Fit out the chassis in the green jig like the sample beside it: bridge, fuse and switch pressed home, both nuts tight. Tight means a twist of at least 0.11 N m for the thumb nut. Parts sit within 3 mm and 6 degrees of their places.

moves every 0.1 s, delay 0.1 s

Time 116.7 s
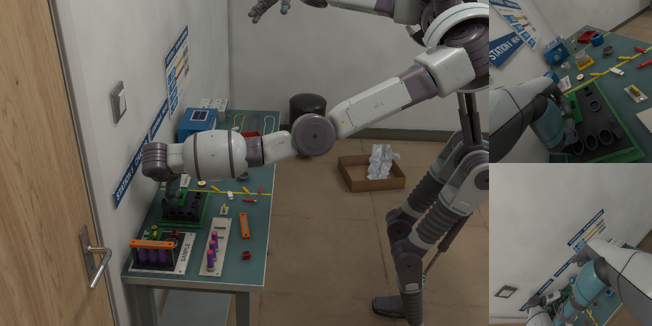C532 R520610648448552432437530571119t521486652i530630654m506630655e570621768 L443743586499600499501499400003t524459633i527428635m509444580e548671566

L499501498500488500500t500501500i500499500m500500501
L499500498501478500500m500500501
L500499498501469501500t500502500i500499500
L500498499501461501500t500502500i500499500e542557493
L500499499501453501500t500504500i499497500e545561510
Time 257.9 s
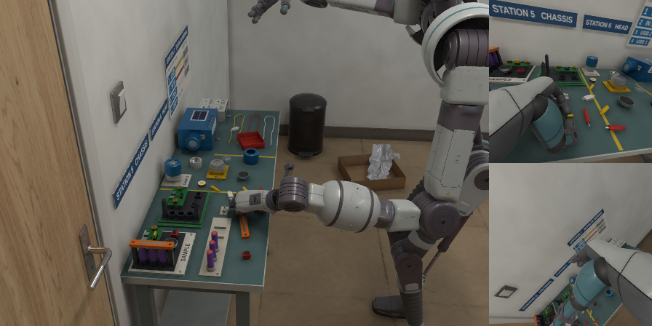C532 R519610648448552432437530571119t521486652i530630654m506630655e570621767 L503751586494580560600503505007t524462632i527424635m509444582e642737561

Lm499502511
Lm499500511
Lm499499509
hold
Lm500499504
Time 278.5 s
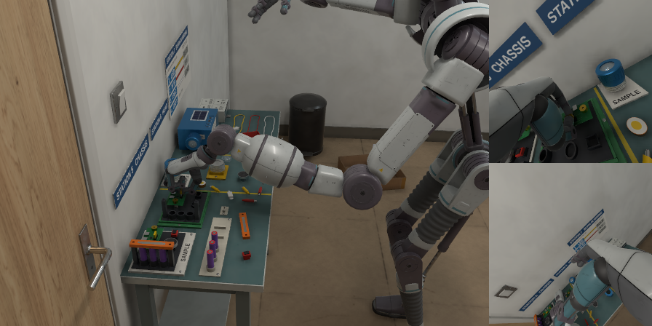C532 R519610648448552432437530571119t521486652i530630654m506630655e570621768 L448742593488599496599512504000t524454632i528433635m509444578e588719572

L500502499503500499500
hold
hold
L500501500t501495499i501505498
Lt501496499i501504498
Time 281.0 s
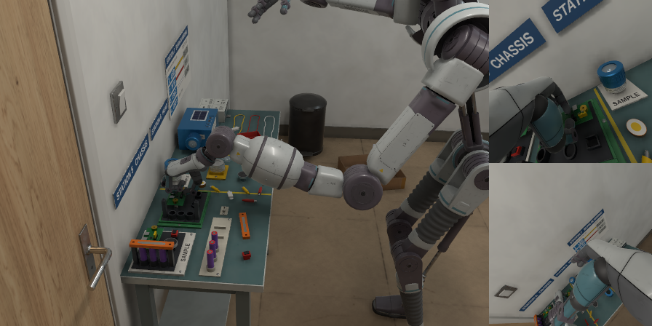C532 R519610648448552432437530571119t521486652i530630654m506630655e570621767 L448742593489599500599511504004t524459633i527425635m509446591e588719571

hold
L500492500
L500485500500501500500t500502500i500498500
L500483500500506500500t500504500i499496500
L500489501500511500500
L500493501500516500500
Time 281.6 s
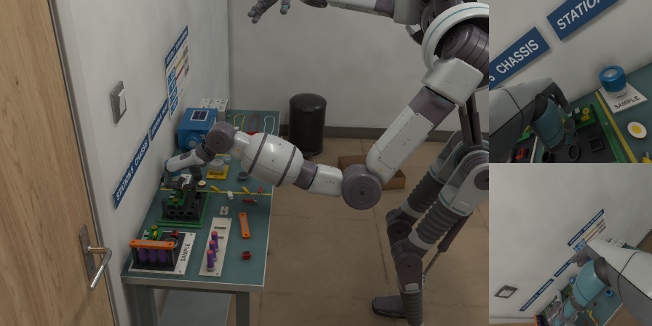C532 R519610648448552432437530571119t521486652i530630654m506630655e570621768 L448738593489599500599511503005t524460633i527424635m508446592e587718570

L500496502500518499500i500499500
L500498502500519499500
L500498504500520499500
L500498503500520499500
L500499504501520499500
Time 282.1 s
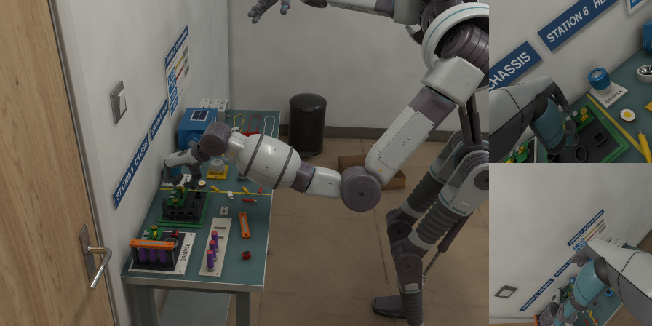C532 R519610648448552432437530571119t521486652i530630654m506630655e570621768 L448735594490600502595510471010t524463633i526421635m508446593e584714562

L500500503501519499500
L500499504501519500500
L500499503500520500500
L500500504500520499500
L500500504500520499500
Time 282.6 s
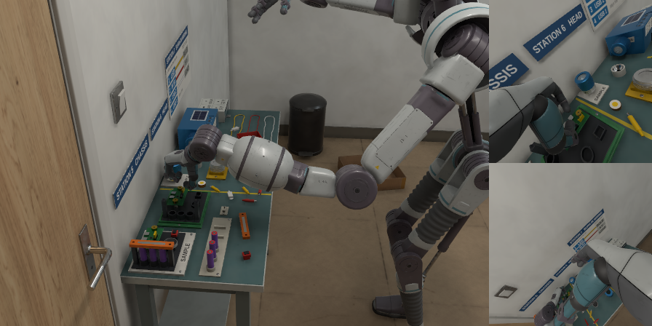C532 R519610648448552432437530571119t521486652i530630654m506630655e570621767 L448735596492600504580509441010t524463633i526421635m508446593e579708556

L500500504500519499500
L500500504500519499500
L500500504500519499500
L500501504500520499500
L500501504500520500500
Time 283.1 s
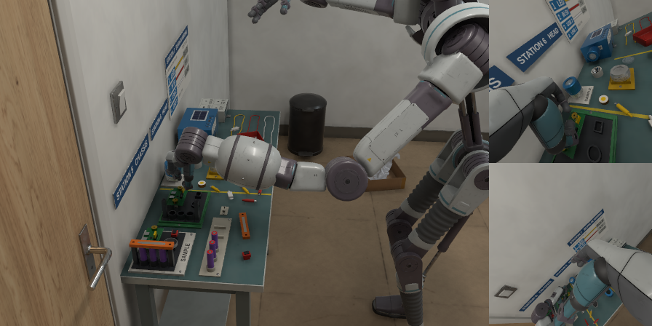C532 R519610648448552432437530571119t521486652i530630654m506630655e570621767 L448735599495600506556508417010t524463633i526421635m508446593e571700556

L500501504499519500500
L500502504499519499500
L500501504499519499500
L500501504500519499500
L500503504499518500500
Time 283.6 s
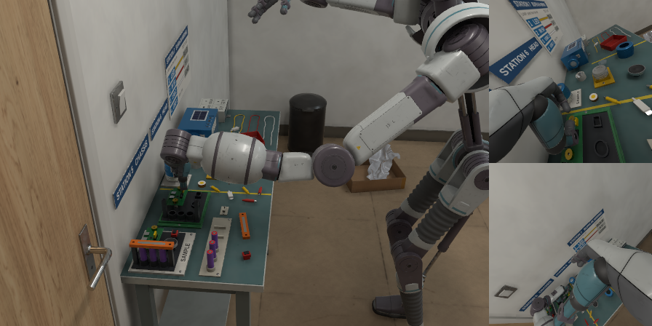C532 R519610648448552432437530571119t521486652i530630654m506630655e570621767 L448735600497600506528507404010t524463633i526421635m508446593e561691560

L499502502499516500500
L500503502499512500500
L500502501500508499500
hold
hold
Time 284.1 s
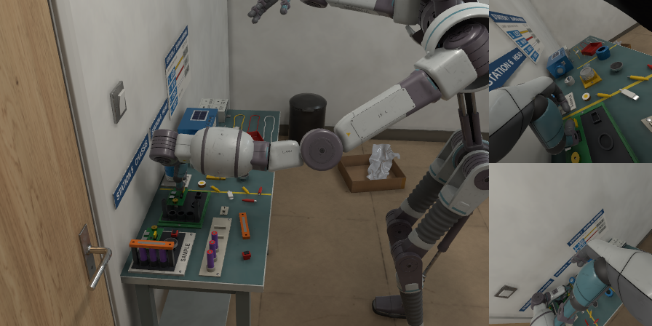C532 R519610648448552432437530571119t521486652i530630654m506630655e570621767 L448737602499600506501506400010t524463633i526421635m508446593e554682565

hold
L500507500499503500500
L500513500499505500500
L500514500
L500511500500501500500
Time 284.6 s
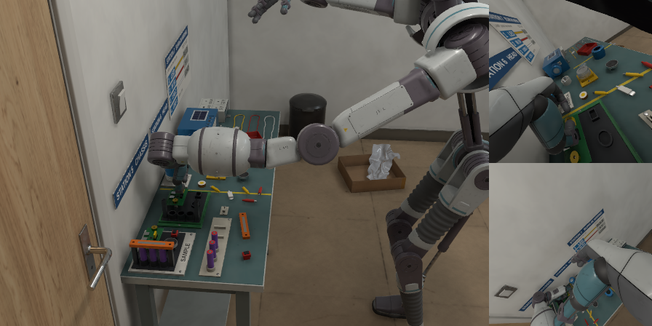C532 R519610648448552432437530571119t521486652i530630654m506630655e570621767 L448740602500600506495506400010t524463633i526421635m508446593e552679567

L500507500
L500505500
L500503500
L500503501
hold
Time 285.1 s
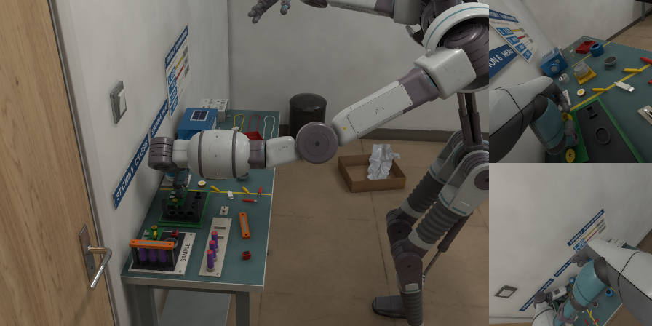C532 R519610648448552432437530571119t521486652i530630654m506630655e570621767 L448743602500600506494506400010t524463633i526421635m508446593e551679568

hold
Lt500500501
hold
hold
L499502500
L498502500
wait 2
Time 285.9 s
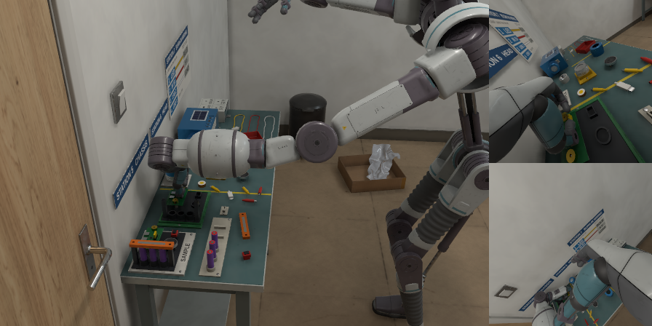C532 R520610648448552432437530571119t521486652i530630654m506630655e570621768 L448743602500600506495506400009t524463633i526421635m508446593e551678569

Lt500501501
Lt500498500i500504500
Lt500496500i501505500
Li501505500
Li501505500
Lt500502500i500501499
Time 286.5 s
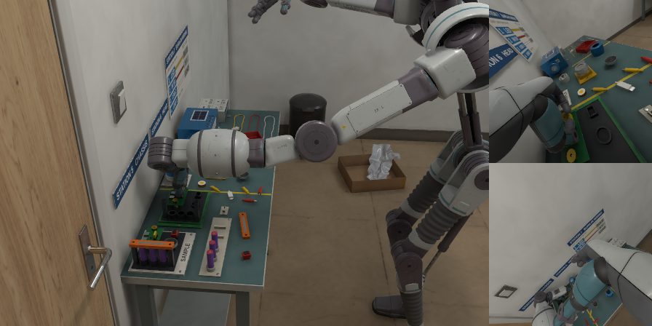C532 R519610648448552432437530571119t521486652i530630654m506630655e570621768 L448743602500600506495506400004t524460633i527425636m508446593e551678569

Lt500500499i500502498m500500498
Lt500499499i500502498m501500496
Lt500497499i500503499
Lm500500496
Lm500500496
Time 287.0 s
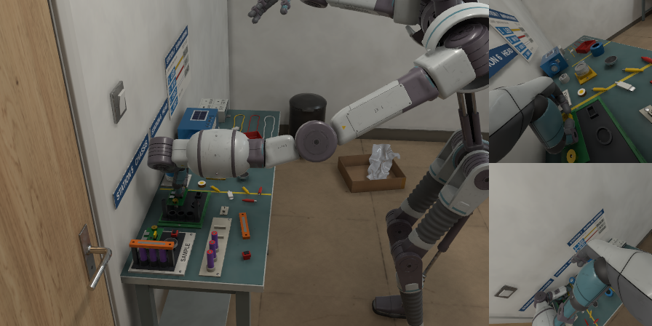C532 R519610648448552432437530571119t521486652i530630654m506630655e570621768 L448743602500600506494506400004t524460632i527426635m509446589e551678569

Lm500500496
Lm500500496
hold
Lm500499497
L500499500
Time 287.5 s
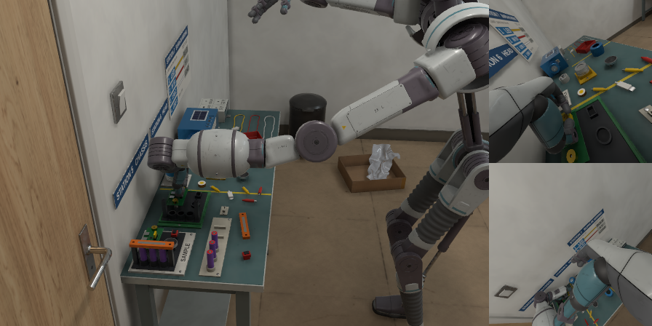C532 R519610648448552432437530571119t521486652i530630654m506630655e570621768 L448743602500600506495506400004t524460632i527426635m509445583e551678569

L500497500
L500495500
L501493500
L501491500
L502491500
